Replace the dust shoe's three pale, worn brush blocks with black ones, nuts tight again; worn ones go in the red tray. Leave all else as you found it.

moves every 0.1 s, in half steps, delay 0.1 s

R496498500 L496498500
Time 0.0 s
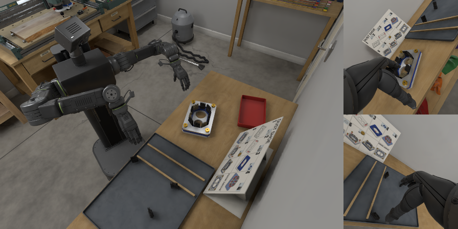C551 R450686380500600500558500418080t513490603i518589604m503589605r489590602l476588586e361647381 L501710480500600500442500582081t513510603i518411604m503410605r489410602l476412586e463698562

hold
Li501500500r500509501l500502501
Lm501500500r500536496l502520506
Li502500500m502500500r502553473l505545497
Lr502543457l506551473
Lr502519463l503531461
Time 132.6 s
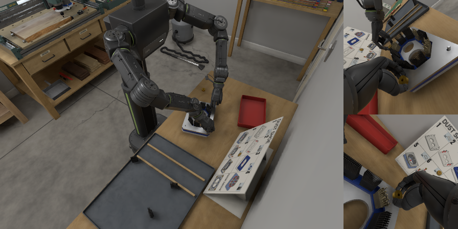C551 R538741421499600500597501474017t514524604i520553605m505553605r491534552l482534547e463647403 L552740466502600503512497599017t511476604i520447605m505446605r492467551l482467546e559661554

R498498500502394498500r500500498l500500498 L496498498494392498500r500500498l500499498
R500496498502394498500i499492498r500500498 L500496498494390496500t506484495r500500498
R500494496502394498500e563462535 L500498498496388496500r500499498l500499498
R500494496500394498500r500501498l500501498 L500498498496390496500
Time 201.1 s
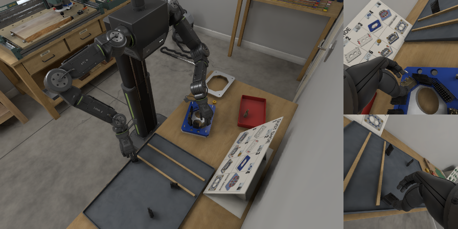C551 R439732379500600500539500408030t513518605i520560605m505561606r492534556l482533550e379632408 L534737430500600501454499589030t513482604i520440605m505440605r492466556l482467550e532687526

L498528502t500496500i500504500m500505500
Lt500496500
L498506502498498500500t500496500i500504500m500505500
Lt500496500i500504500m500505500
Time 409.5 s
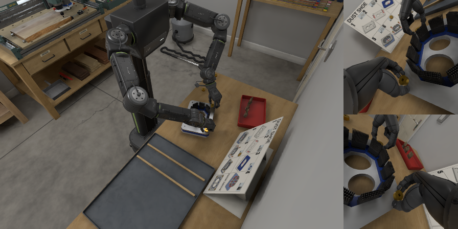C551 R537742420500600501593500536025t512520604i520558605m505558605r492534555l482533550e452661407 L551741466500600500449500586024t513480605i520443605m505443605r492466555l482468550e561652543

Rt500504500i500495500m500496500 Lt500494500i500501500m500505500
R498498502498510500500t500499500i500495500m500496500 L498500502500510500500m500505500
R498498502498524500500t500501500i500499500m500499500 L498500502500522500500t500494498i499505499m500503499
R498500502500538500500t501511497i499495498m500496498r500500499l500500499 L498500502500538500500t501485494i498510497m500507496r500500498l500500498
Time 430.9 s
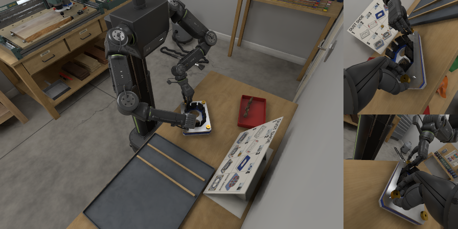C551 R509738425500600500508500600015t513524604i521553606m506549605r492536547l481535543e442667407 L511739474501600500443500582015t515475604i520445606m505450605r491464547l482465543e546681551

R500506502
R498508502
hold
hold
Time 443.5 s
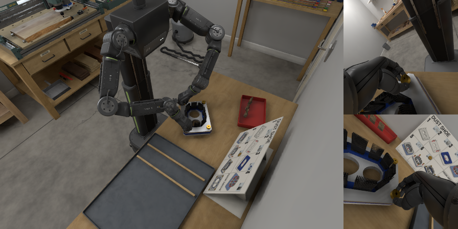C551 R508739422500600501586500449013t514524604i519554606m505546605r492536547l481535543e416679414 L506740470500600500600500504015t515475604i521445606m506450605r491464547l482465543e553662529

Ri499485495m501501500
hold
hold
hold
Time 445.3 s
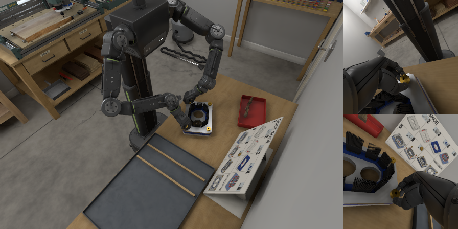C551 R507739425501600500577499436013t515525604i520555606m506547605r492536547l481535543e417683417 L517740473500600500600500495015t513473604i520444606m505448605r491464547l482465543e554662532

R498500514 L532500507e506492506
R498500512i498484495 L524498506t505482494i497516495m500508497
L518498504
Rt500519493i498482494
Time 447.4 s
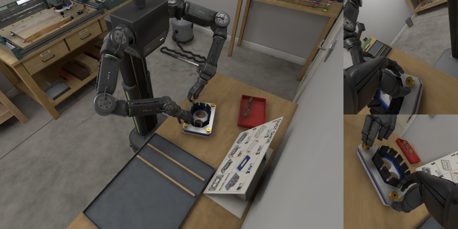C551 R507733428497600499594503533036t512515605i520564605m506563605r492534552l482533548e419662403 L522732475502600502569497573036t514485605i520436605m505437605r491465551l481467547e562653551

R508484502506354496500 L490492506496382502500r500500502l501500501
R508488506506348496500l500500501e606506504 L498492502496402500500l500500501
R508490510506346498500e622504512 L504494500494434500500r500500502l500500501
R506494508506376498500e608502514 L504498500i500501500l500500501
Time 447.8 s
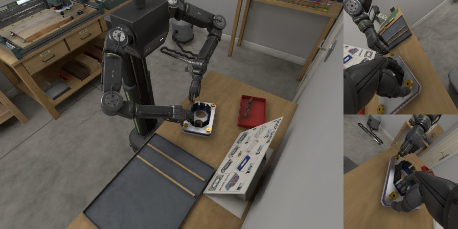C551 R507732428499600498545502589036t512515605i520564605m506563605r492534555l482533550e433662403 L520731475500600501520499598036t513485605i520436605m505437605r491465554l482467548e557666562

R506498506504420500500 L500504502
R502502506 L498506504
R500508504t500502500i500499500m500499500 L496508504500498498500t500498500i500501500m500502500r500501501l501501501
R498518504t500503500 L496518504
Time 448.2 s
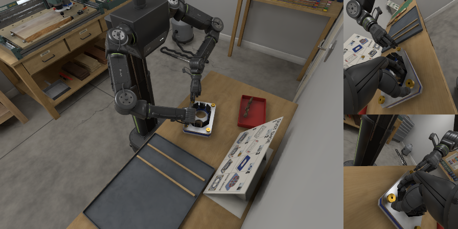C551 R509732428500600500502500600036t512515605i520564605m506563605r492534555l482533550e442662404 L521732475500600499510501599036t513485605i520437605m505437605r491466555l482467549e556668564

R498530502t501508498i500496499m500497499r500500499 L498532502t500493499i500503500m500504499r500500499l501500500
R498538502t500502500i500497500m500497500r500500501 L498538502t499498500m500502500r501500500
R500538502t500504499i500498500r499500500 L500538502t500495499m500503499
R500530502t500498501i500501501m500500501r500500501 L498530502t500501500m500500501
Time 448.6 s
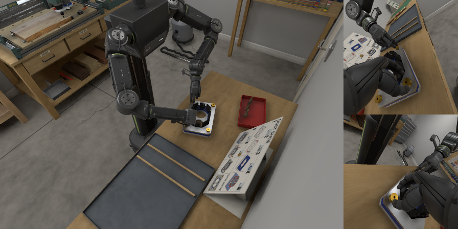C551 R508736428500600500501500600028t513520604i520561605m506560605r492534555l482533550e443665406 L521736475500600500510500599028t513481604i520439605m505440605r492466555l482467550e554670563

R498522502t500499500i500499500m500499500 L498522502t500501500m500501500
R498514502t500503500i500495500m500495500 L498514502t500497500i500505500m500504500
Rt500504500i500494500 L498508500m500506500r499500500
Rt500504500i500495500m500495500 Lt500496500i500505500m500500499
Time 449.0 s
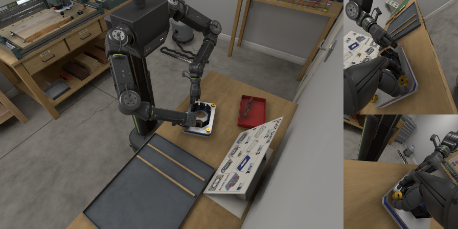C551 R508740429500600500501500600024t513521604i520558605m506557605r492534556l482533550e444666407 L521740475500600500510500599024t513479604i520442605m505442605r492466555l483467550e553672563

Rt500498500i500494500m500495500 Lt500497500i500505500m500499499
R498498504500510500500i500494500m500499500 L500500502500510500500t500497500i500505500m500499500
R498498504500524500500t500502500i500499500m500499500 L500500502500524500500t499500500i500501500m500501500
R498500502500550500500t500509498i499497498m499496498r500500499 L498500502500548500500t500496499i499503499m500504500r500500499
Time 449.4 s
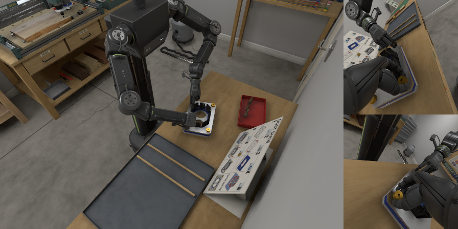C551 R508740429500600500503500600021t513520604i520552606m506554606r492534556l482533550e443666407 L521740475500600500512500599020t513476604i520446606m505441605r491466555l482467550e554671562

R498500500500578500500t501514497i499495498m499494498r500500497l501500498e440494485 L498500502500570500500t501493498i499504498m500505499r500500497l500500498e547410431
R498500502500594500500t501512497 L498498502500582502500t501491497i499505498m500505498
R498498502500598498500t502512497i499495498m500494498r500500497 L502496502500584500500t501490497m500505498l500500498e540372383
R498498502502596498500t502513496i499493497m500493497l500500498 L510496500500580498500t501488496m500505498r500500498l501500498e520410408
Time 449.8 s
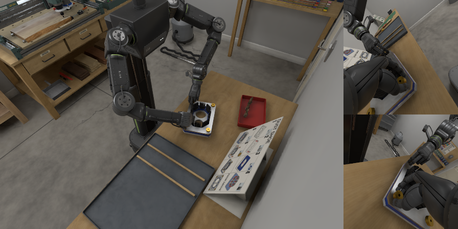C551 R508740429499600499541501591017t512523604i520552605m505554605r492534553l482533548e433665404 L520741476499600500546500589016t512475604i519450604m505443605r491467553l482467548e561657551

R496498500500602498500t502515496m500492497r500500498 L512496498500584496500t502487496i500503499m500506498r500500498
R498500500500608498500i499493498m499493497r500500498l500500498 L508496496500590498500t500489497m499507498r500500498l500500498
R498500504500614500500r500500498l501501498 L502494498500598502500t497490497i499506498m499509497r500500498l500500498
R498500506502616498500t503512497i498491498r500500498 L498494498500602506500i499505499r500500498
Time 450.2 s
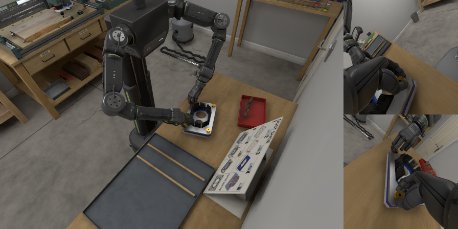C551 R508740428499600499582501557016t512525604i520553605m506555606r492534551l482533546e424663403 L521741476502600501580498560011t516471603i520451604m505444605r492467551l482467546e560654543

R500500506502616498500i498491497m499490496r500500498l500500498 L498494498498602506500t496490497r500499498l500499498e477526446
R500498504500612498500 L496494498498604504500
R498498500500592496500t505513496i499493498m500489496r499501499l500501499 L496494498498604502500
R498498500498568496500 L496496498500598500500t494488496m500506498r500499499l500499499e468500417
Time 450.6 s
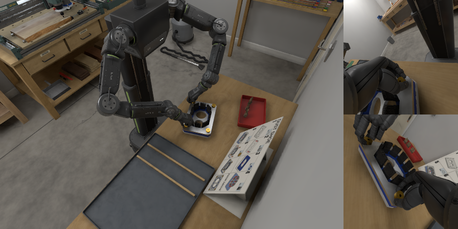C551 R508740429499600501600501501016t510524604i519551605m505555605r492534548l482533544e418671408 L522740476500600500599500510011t517472604i519452604m505446604r492466549l482466544e557658535

R496498500498540498500 L494496498500580500500
Ri499494498m500490496r500501499l500501499 L496496498500558500500t493488496r500499499
L496496498500536500500t492488496r500499499
L496496498
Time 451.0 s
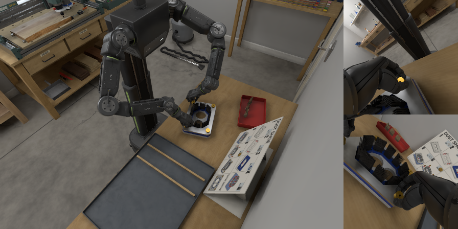C551 R508740429500600500598500479016t511524604i519551605m505554605r491535548l482535543e416674411 L522740476500600499595500470010t517472604i519452604m505446605r492465547l482465543e554657527

Lt492489496r500499499
hold
R498498504500500500500
L496496498500500500500
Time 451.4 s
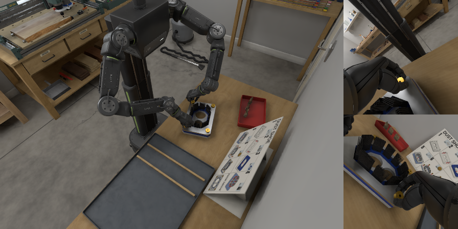C551 R508740429500600500598500478016t511524604i519551605m505554605r492535547l482535543e416675411 L522740476500600500593500464010t516472604i519452604m505445605r492464547l482465543e553657526

Rt505514496r500501500 Lt491489495
hold
Rt504510497i500496499m499493497 Lt494492497i500502499m500505498
Rt501503499i500499499m500498499 Lt500498500i500501500m500502500
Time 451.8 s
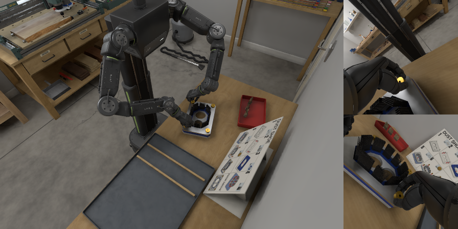C551 R508740429500600500598500478016t511524604i519551605m505554605r492536547l482535543e416674411 L522740476500600500594500465011t514472604i519453604m505444605r492464547l482465543e553658526

R498498504500498500500t500499500i500501500m500501500r500499500 L496496500498498500500t502500500i500499500m499500500
R498492504500494500500t500499500i500502500m501501500 L496490500500494500500t501501500i500498500m500499500
R498486502498486502500t500498500i500502500m500502500 L496482500500486500500t500501500i500497500m500498500
R500478502498472502500t500497500i500503500m500502500 L498476500500472500500t499502500i500497500m500498500e516484520
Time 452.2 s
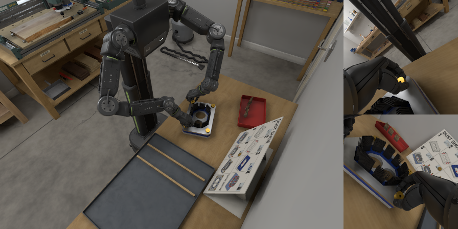C551 R508740429501600501598500479019t511522604i520552605m506557606r492535547l482535543e416674410 L521740475500600500594500466015t516474604i519451604m505443605r492464547l482465543e554657526

R500474502498454502500t500496500i500506500m500504499r500500501l500499501 L498474502500454500500t498506500i500493501m500495500r500500501l500500501e523480536
R498478500500422502500t501497500i500506500r500500503l500499503 L498478502500422500500t497507500i500492501m500497500r500501503l500501503e531480559
R496482498500394500500r500499503l501498504 L498482502500392500500t498505500m500499500r500502506e536480579
R498486492500380500500r500499506l500499504 L496486500498374500500i500496500r500501504l501502504e536474583
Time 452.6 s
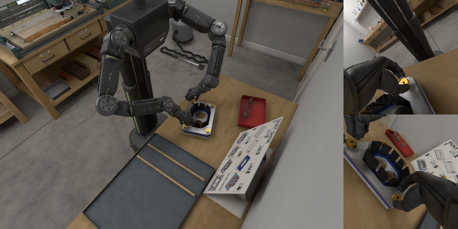C551 R508737429499600500600501507028t512519604i520559605m506560605r492535549l482534545e418666405 L521736475501600500600499493027t514480604i520443605m505439605r492465549l481466544e558654534

R500486488502378498500m500499500 L496488498498370500500t499501500i500498500l500500503e531462569
R502486488502390496500m500499500l500500502 L496492498498382502500t499500500r500500502e525448544
R504488494504406496500r500500502 L496494500496402504500m501500500l500500501
R502492500504422496500l500500501 L496496502496422504500l500500501e510442492
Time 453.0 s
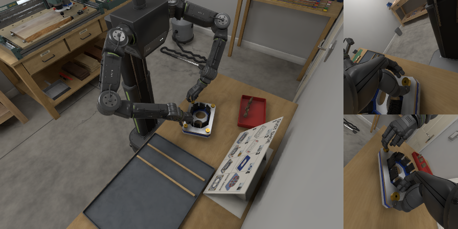C551 R507735427499600499577502564029t512518604i520559605m506560605r492534554l482533548e426660402 L521735474502600501583498555029t513482604i520440605m505440605r492466553l481466548e562647541

R502496502504434498500l500500501 L492496504498436504500r500500502l501501502e506476506
R500498504502440500500l500500501 L490498504498440504500e503532548
R500502504500428500500 L488502504500426504500e488606598
R500506504498402500500e584508514 L494506502498398502500e464654625
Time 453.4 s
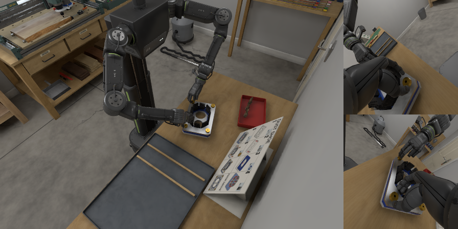C551 R508735427500600500549500587029t512518604i520559605m506560605r492534555l482533549e432661403 L520735475500600501559499581029t513481604i520440605m506440605r492466555l482467550e563648546

R500506504500400500500 L506506502498394498500
R500504504500426500500 L516504500496418496500
L514500500
hold
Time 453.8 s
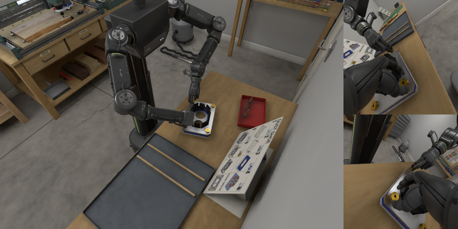C551 R508736428500600500505500600029t512518604i520559605m506560605r492534555l482533549e442662405 L520736475499600501515500599029t513481604i520440605m506440605r492466555l482467550e557666560

hold
hold
hold
R500500500 L502500500
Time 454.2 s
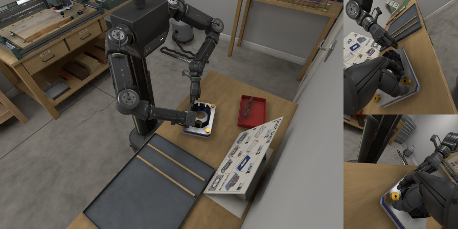C551 R508736428500600500501500600029t512518604i520559605m506560605r492534555l482533549e443662405 L520736474500600500510500599029t513481604i520440605m506440605r492466555l482467550e556667561

R498502498 L502504498
R498510498 L502512496
R498518498 L500520498
R498520500 L498520500
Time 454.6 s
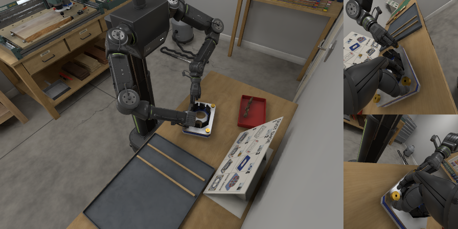C551 R508738427500600500501500600029t512518604i520559605m506560605r492534555l482533549e443663405 L521738474500600500510500599029t513481604i520440605m506440605r492466555l482467550e556668560

R498518502 L498518502
Le490516504
Le486522510
Rt501503500i500498500m500497500 Lt500497500i500502500m500503500e482528514
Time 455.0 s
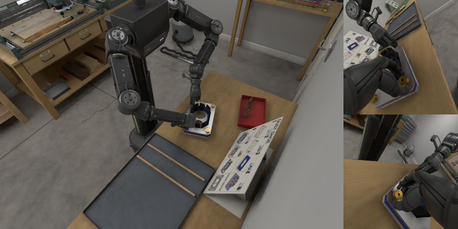C551 R508740427500600500501500600029t512518604i520559605m506560605r492534555l482533549e444664406 L521740474500600500510500599029t513481604i520440605m506440605r492466555l482467550e555670561

Rt501504500i500497500m500496500e508494498 L500502500t500495500i500504500m500505500
Rt500504500i500497500m500495500 Lm500505500
Rt500503500i500497500m500495500 Lt500496500i500504500m500505500
R498498502500504502500t500503500i500497500m500501500 L498500500500502500500t500501500i500504500m500505500
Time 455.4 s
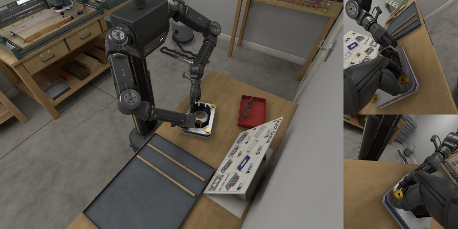C551 R508740427500600500501500600021t513522604i520556605m506556605r492534555l482533549e444663406 L521740474500600500510500599021t513478605i520444605m506445606r492466555l482467550e553673562

R498498502500514500500t500503501i500497501m500501500 L498500500500514500500m499500500
R498500502500532500500t500499500i500501500m500498499 L498500502500532500500t500495499i500501500m499502499
R498500502500562500500t500505498i500498499m500495498r500500499 L498500504500556500500t501487497i500502499m499505498r500500498l500500498
R498500502500586500500t501510497i499496498m499493498r500500497l500500498 L498498504500576500500t501482495i499505498m500508497
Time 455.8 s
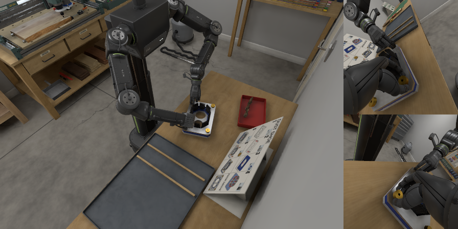C551 R508740427500600500515500599020t513523604i520556605m506556605r492534555l482533549e441663405 L521740474500600500524500597019t513477604i520445605m505446605r492466555l482467550e555669560

R498498502500604500500t501509498l501500498 L498498502500588500500i499507498r500500498
R498498502500610498500t501510497i499496499m499493498e428480485 L502498502500592498500t501490498i499504499m500506498r500500498l501500498e532398399
R498498502500612498500t501511497i500495499r500500498l501501498 L506498502500592498500r500500498
R498498502500612498500t501513496i500494499m500492497r500500498l500500498 L506498500500592498500r500500498l501500498
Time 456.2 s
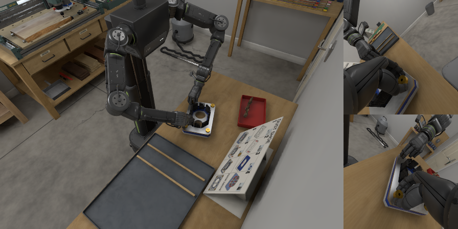C551 R508740427499600499565501576017t513526604i520555605m505556605r492534552l483534547e430661402 L521740474501600500566499575018t513475604i519444605m505446605r492466552l483467547e561655547

R500500506500614498500i499493498r500500498l500500498e446506503 L504496502500594502500t500490497i499507498m500507497r500500498l500500498
R500500508502614498500t501510497r500500498l500500498 L502496502500598504500t499490496i499510497m500508496r500500498
R502500506502616498500m499490496r500500498 L500498502500600504500t498488496i499511497m500509496r500500498l500500498
R502498502500616498500m499489496r500501498l500500498 L498498502500600502500r499500498l500499498e475518434
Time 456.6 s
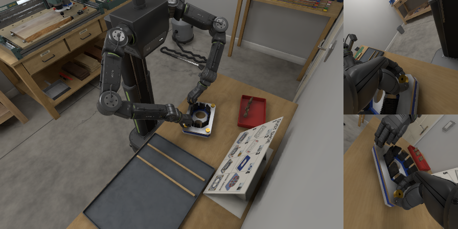C551 R508740428498600500597502526017t512526604i520555605m506556605r492534549l482534545e421663404 L521740474501600500594499534017t514475604i520444605m504446605r492466549l482467545e558658541

R500496500498598496500t502512496l500501498 L498496504500600502500
R500496498496574496500 L498496504500598502500i499509497r500499499
R500498498496546496500 L498496504502582500500
Rr499501499 L498498504502562500500e477492442
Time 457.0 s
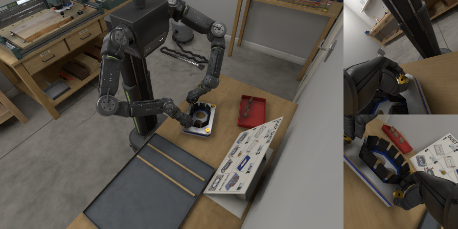C551 R508740428500600500598500482017t513525604i520554605m506555605r492534548l482535543e417672409 L521740474500600499599500484017t513475604i520445605m504446605r492465548l482466543e555660530

R500498500498510500500 L500498504502538500500
Ri499495499m499492497 Li499508498r499499499l500499499
L500496502500508500500
hold
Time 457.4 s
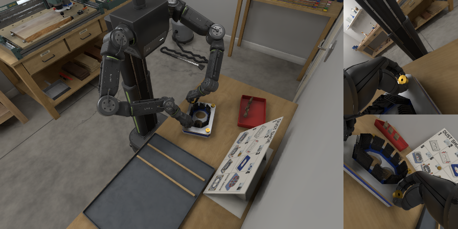C551 R508740428500600500597500478017t514525604i520554605m505554605r491535547l482535543e417673409 L521740474500600500595500468017t512475604i520445605m504447605r491465547l482465543e553658526

hold
Rt499511497i500496499m500494498r500501499 L500498504t500489497i499506498m500506498
R498498500500498500500t500504499i500498499m500498499r500501500 L500496504500498500500t500496499i500502499m500502499
R498492500500494500500t500499500i500501500m500501500r500499500 L500490504500494500500t500501500i500499500m500499500
R498484500500486500500t500499500i500501500m500501500r500499500 L500484504500486500500t500501500i500499500
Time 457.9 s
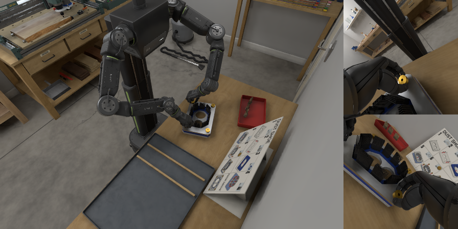C551 R508740428500600500598500478019t514524604i520555605m505555605r491536547l482535543e417672409 L521740474500600500595500469019t512476604i520444605m504445605r491464547l482465542e553658526

R500476502498472500500t500498500i500502500m500502500 L498476502500474500500t500502500i500498500m500499500
R498474504500456500500t500498500i500502500m500502500 L498474502500456500500t500502500i500498500m500498500
R498478504500426502500t500498500i500503500m500503500r500500501 L498476504500426500500t500503500i500497500m500497499e531482557
R498482502500398502500t499497500m500503500r500499503l501498502 L498482504500396500500t500503500i500498500m500496500r500502502l500501501e538474579
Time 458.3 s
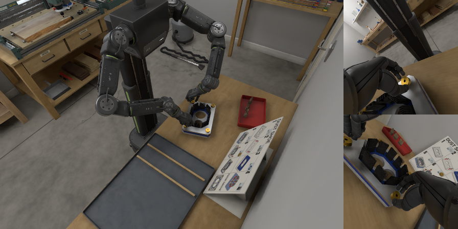C551 R507737428499600500600501499024t514521604i520558605m505558605r491535547l482535543e417667406 L521737474501600500599499488024t512479604i520442605m504443605r491464547l482465542e556656531

R500484500500380500500l500498504 L498486506498380500500m501497500r500501505l500502504
R502486494500376498500i500501500r500499505l500499503 L498490506498372500500t501502500r500501505l500501503
R506486494502384498500r500500504l500500502 L498492504498380502500r500500503l501501505
R506490498504396496500r500500503l500501503 L496494504496394502500r500500502
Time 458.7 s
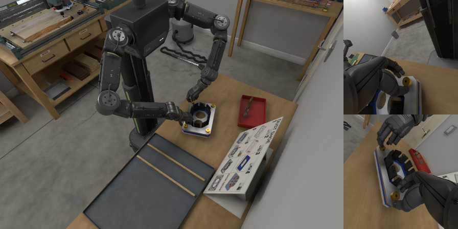C551 R507736427498600498582503558028t513519604i520560605m505560605r492534553l482533546e425658401 L522735474503600501586497550028t512481604i520441605m505440605r491466552l482467547e561651542

R504492504506408498500r500500502l500500503 L492496504496408504500i500499500r500500502l501500503e512468522
R502496504504416498500r500500502l500500502 L488496504496418504500e501528554
R500502504502406500500 L486502504498408506500r500500502l500500501e482602598
R500510504500388500500l501500501e596510516 L494510502498388502500e456648615
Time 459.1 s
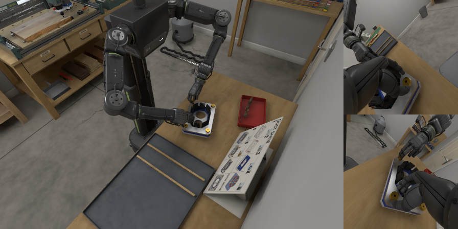C551 R508735427499600499545501589028t513519604i520560605m505560605r492534555l482533549e433660402 L520735475500600502554499584029t513481604i520440605m505440605r491466554l482467549e562652549

R500516506502398500500e594508518 L506516502496394498500e448636595
R500522504 L514522500496424496500
R500522502500466500500 L512522500
R498520500m500499500 L504520500t500499500m500501500
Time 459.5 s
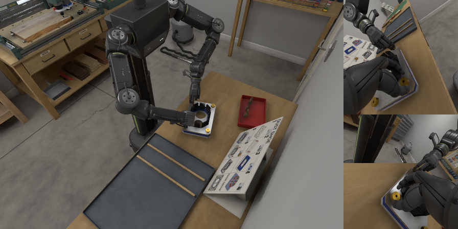C551 R508738428500600500504500600028t513519604i520560605m505560605r492534555l482533550e444661405 L521738475500600501513499599029t513481604i520440605m505440605r491466555l482467550e556668560

Rt499504500i500496500m500495500 L500514500498494498500t500496500i500504500m500505500
R498506502 L498508500
Ri500496500m500495500 L498504500t500496500i500504500m500505500
Rt500503500i500496500m500495500 Lt500496500i500504500m500501500
